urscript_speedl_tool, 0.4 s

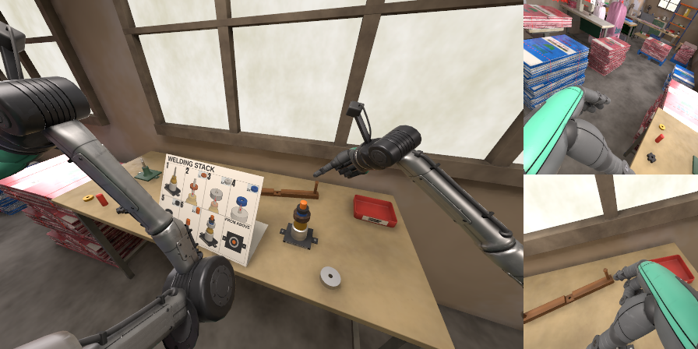R 195 277 454, -56 72 42, 71 14 69, 72, tips 15 -12 123, 16 105 124, 6 43 74, -10 40 67, -21 39 59. L -422 142 289, -42 60 68, 85 0 53, 96, tips 15 12 123, 21 -106 124, 4 -106 125, -13 -107 122, -28 -104 102. Base. Camera 567, -1 54 84, 100 1 0

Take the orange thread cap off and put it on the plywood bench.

speedl(in_tool([-0.147, -0.111, 0.084, -0.03, 0.17, -0.34]), a=5) # right
rq_move(65) # right
set_thumb([0.000, 0.000, 0.000]) # right
set_index([0.000, 0.000, 0.000]) # right
set_middle([0.000, 0.000, 0.000]) # right
set_ring([0.000, 0.000, 0.000]) # right
set_little([0.000, 0.000, 0.000]) # right
speedl(in_tool([0.000, 0.000, 0.000, 0.00, 0.00, 0.00]), a=5) # left
rq_move(0) # left
set_thumb([0.000, 0.000, 0.000]) # left
set_index([0.000, 0.000, 0.000]) # left
set_middle([0.000, 0.000, 0.000]) # left
set_ring([0.000, 0.000, 0.000]) # left
set_little([0.000, 0.000, 0.000]) # left
set_base([0.000, 0.000, 0.000])
